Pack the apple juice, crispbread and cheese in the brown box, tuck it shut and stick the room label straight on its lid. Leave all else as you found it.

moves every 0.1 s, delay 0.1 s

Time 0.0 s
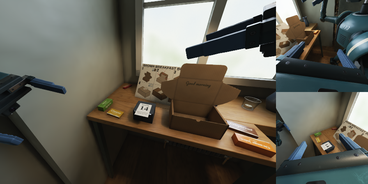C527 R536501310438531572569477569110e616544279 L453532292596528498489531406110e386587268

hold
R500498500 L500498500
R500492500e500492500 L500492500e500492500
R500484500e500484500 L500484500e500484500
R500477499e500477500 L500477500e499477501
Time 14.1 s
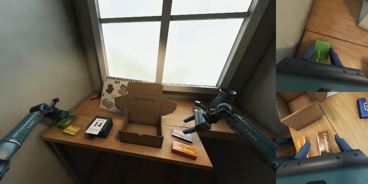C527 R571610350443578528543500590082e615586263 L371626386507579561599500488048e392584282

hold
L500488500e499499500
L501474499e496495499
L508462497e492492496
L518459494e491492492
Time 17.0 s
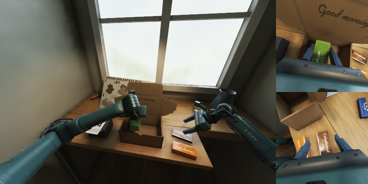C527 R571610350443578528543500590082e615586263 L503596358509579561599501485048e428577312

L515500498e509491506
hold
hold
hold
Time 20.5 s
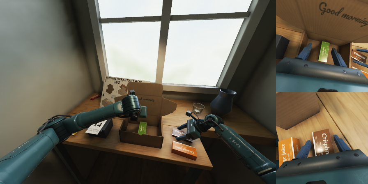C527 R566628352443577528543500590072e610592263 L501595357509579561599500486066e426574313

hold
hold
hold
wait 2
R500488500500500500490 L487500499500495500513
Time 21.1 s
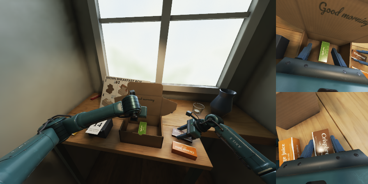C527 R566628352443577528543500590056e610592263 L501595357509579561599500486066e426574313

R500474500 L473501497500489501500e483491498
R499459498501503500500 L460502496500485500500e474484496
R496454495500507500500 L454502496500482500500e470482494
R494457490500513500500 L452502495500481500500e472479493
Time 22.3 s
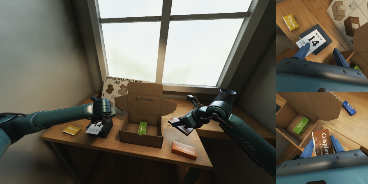C527 R553597346465577553583500556055e613588263 L449599353467578553585501552079e397560301

R462502511500519501500 L447512506500481500500
R462501511500520501500 L447512506500481501500
R461501510500520500500 L447512506500481501500
R461501510500519500500e461494529 L447512507500481500500
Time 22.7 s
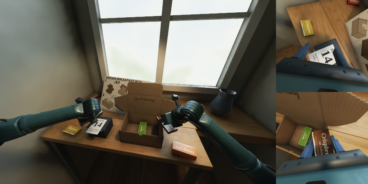C527 R537597351480577560595501531055e598591275 L426603355453578541567501574079e389560293

R461502510500519500500e465484530 L447513507500481500500
R462502510500520500500e464478530 L448512506501481500500
R463501509500519500500e462476527 L451511505501482500500
R468501507500516500500e466478521 L460509504500486500500
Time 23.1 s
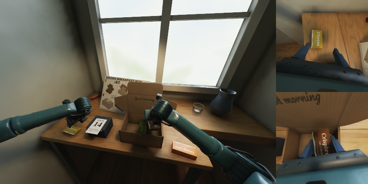C527 R521598355498577563600500503055e582586287 L404608357443577527544501590079e385559288

R476500505500512501500e473482515 L473506503500490500500
R487500503500507501500e485490508 L487503502
L496501501
hold
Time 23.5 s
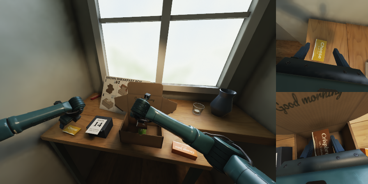C527 R510598358510577563599500484055e571578294 L391611358439577518529501596079e384559286

hold
R500510502e503498500
R500520505e505495501
R501529508e506494502
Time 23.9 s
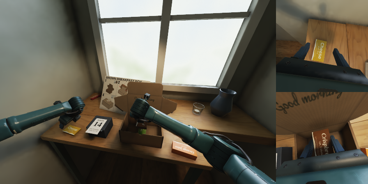C527 R510600358510578562599501484055e571578294 L391611358439577518529501596079e384559286

R501533508e506494502
R501532506e504495502
R500525504e502495502
R500519502e501496501
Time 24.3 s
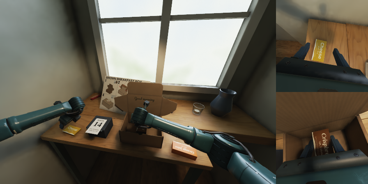C527 R510613361510577562599500484055e573576295 L391611358439577518529501596079e384559286

R500514501500500500519e501497501
R500507500e502496501
R500502500e501494502
hold
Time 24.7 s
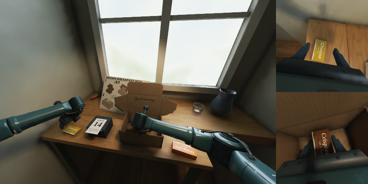C527 R510619361510577562599500484065e573574296 L391611358439577518529501596079e384559286

hold
hold
hold
hold
R500491499 L497507501
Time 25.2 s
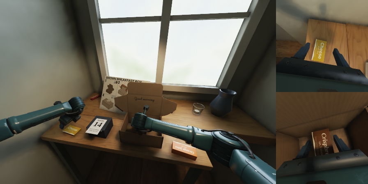C527 R510619362510577562599500484074e573573296 L391612358439577518529501596079e384559286

R500480497 L493516502
R503469493 L490524503
R508463490 L489527504
R512461487 L491525503
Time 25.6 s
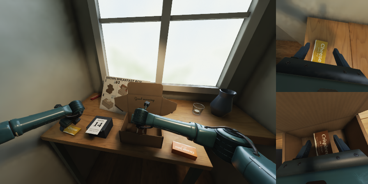C527 R511610359510577562599500484074e575570297 L388619359439577518529501596079e385561286

R513465486 L493521502
R510472488 L495518501
R507481491 L497515501
R504490496 L498509501
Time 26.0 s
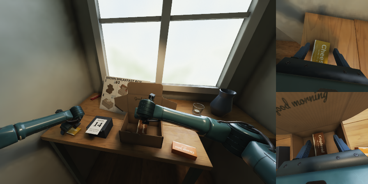C527 R516596354510577563599501484074e581564297 L385628360439577518529501596079e385564287

hold
hold
R500500500 L501500500500500500467
hold
L500500500
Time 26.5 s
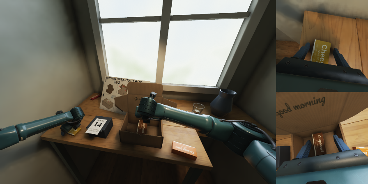C527 R517594353510578562599500484074e582563297 L384629360439577518529501596079e386565287

hold
hold
hold
hold
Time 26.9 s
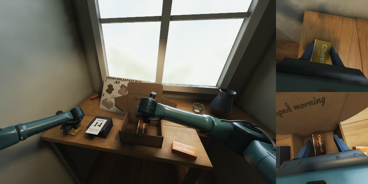C527 R517594353510577562599500484074e582563297 L384629360439577518529501596054e386565287

hold
R506495500499494500460 L500487500
R513491500498487499460 L500474500e495488498
R519488501497484498460 L502460499e494485497
R520488501497483498467 L507455498500502500500e494485496
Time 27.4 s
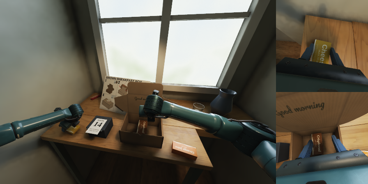C527 R520592353503579562600499496058e587562296 L384622360439577518529501596054e385562286

R520487500497482498500 L522460497500507500500
R520487500497481498500 L538468496500512501500
R520487500497481498500 L549477494500515501500
R520487500497482498500 L554484494500517500500
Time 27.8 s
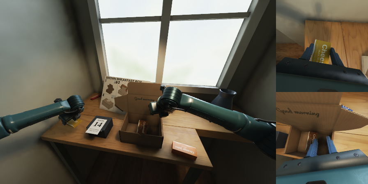C527 R529587354490581557597496522030e599558291 L396606359441577526541501591054e383557285

R520488499497482498500 L556487493500518500500
R520488500498482498500 L556487493500517500500
R521487500497481498500 L557487493500517500500
R521487499497482498500 L557487494499518500500e516500520
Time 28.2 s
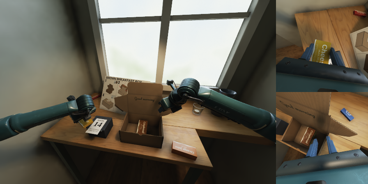C527 R537581354478584550588494548030e608555285 L420600357450577540563500578054e386558290

R521487499497482498500 L557488494499518500500e519499522
R521488499497481498500 L558489494500518500500e522501523
R521488499497482497500 L557493496500519500500
R521488499497482497500 L558495499500519500500
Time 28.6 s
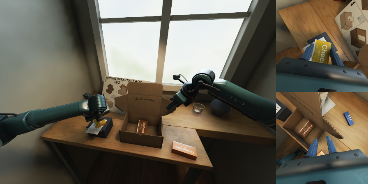C527 R546576353469587539572495570030e613552281 L445595354462577551581501558054e394559299

R519488500498482498500 L557498502500519500500
R517489501498481498500 L556501503500519500500
R513492506497481498500 L555504504500520500500
R507495511497482498500 L555505505500520499500
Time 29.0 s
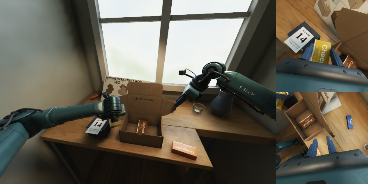C527 R554571354463589526550495586030e614550280 L469595355478577559594501533054e407561308

R501498517497482497500 L555505505500519499500e528502514
R497500520497482497500 L554505505500519500500e528500513
R495502521498484498500 L554505505500519500500e529499512
R495502518499487498500 L552504504500519499500
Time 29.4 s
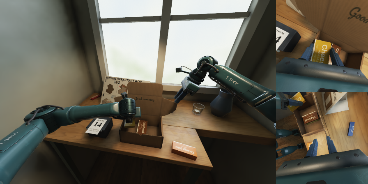C527 R555570361461591512526498597030e605546288 L492598358495578563600501506054e419562314

R497501510499492499500 L543503503501515499500
L530502502501511500500
L515501501500506500500
L506501500
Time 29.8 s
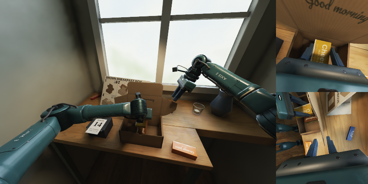C527 R553570365461592507516500599030e597543293 L509599359508577563599501485054e430562318

L500500500
hold
hold
hold
L500512503
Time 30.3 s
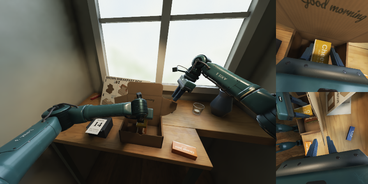C527 R554570365461592507516499599030e597544293 L509599359509578562599501485054e430562318

L501525507
L503532508
L503531508
L502526505
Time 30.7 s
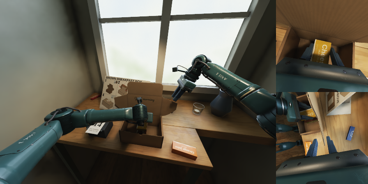C527 R554570365461592507516499599030e597544293 L510609362509578562599501485054e431566317

L500518502500500500518
L500509500
L500504500
hold
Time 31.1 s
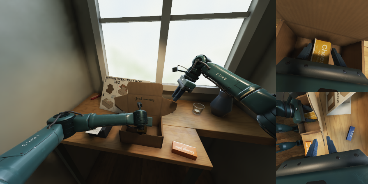C527 R554570365461592507516499599030e597544293 L510616363508578562599501485070e432570316

L500500500
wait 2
L499488498
L496475496
R500500500 L488464492
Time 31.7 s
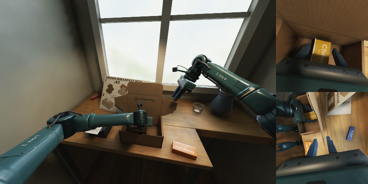C527 R554570365461592507516499599030e597544293 L510615362508578562599501485072e431569316

L480459490500501500460e478478500
L475460493499506501460
L473465498498512502462
L475475502498516503500
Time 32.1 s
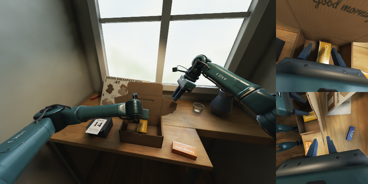C527 R554570365461592507516499599030e597544293 L503598359511578562598501482059e423561316

L479482505498517503500
L481486506498518503500
L481487507498518503500
L481488507498518503500
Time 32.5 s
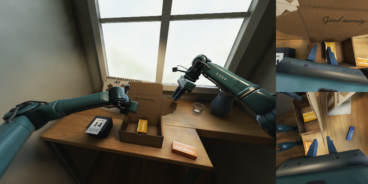C527 R554570365461592507516499599030e597544293 L493589361522580555591504458030e410555311

L481488507498518503500
L481487506498519503500
L480487506498519504500
L480487506498518504500
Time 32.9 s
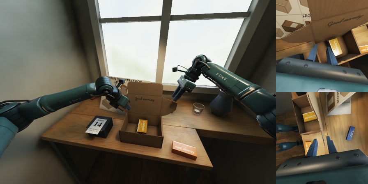C527 R554570365461592507516499599030e597544293 L485584363532583545576505435030e402552306

L481488506498518503500
L480488506498518503500
L480488506498519503500
L480488506498518503500
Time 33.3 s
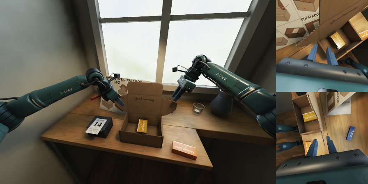C527 R554570365461592507516499599030e597544293 L476578366539586532556506417030e398550304

L480487506498518504500
L481488507498518504500
L484489508498519503500
L490492510498519503500
